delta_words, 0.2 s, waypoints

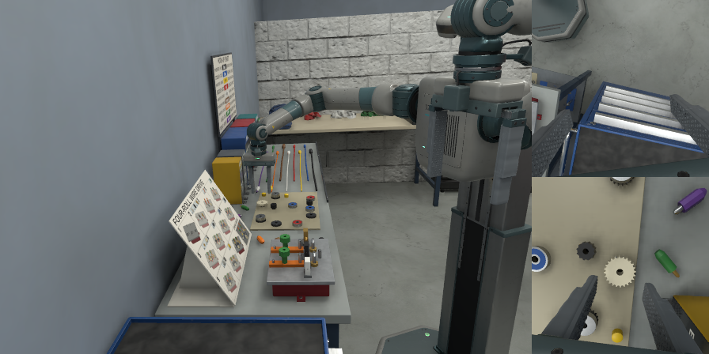R -53 605 1574, 0 100 0, -99 0 16, 60. L 315 234 603, 0 100 0, 31 0 -95, 128. Base. Camera 684, -2 33 94, 100 5 0

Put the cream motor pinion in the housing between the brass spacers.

R near 1 tipaway 0 L right 0 tipaway 0 B500500500
